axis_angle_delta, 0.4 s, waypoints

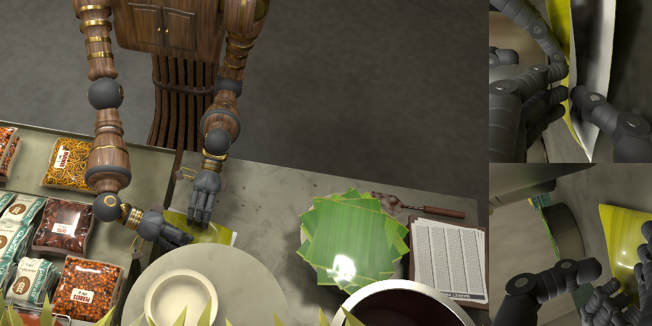R 729 194 1047, 13 95 -29, -21 -26 -94, 39, tips 0 17 125, 23 74 147, 0 74 147, -23 74 147. L 644 198 991, 90 -6 -42, -42 3 -91, 0, tips 0 9 144, 23 -11 147, 0 -8 146, -23 -11 147. Camera 1224 319 2410, -49 -1 -87, -15 99 7

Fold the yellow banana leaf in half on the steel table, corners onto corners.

right position: 0.0 0.0 -1.1; rotation: -0.85 -0.03 -0.53 0.2; gripper: 4.0; thumb: 0.0 0.0 -0.1; ring: 0.0 0.0 0.0
left position: 0.2 0.0 -0.3; rotation: 0.06 1.00 -0.01 2.0; thumb: 0.0 -0.4 -0.1; index: 0.0 0.0 0.0; middle: 0.0 0.4 -0.1; ring: 0.0 0.0 0.0
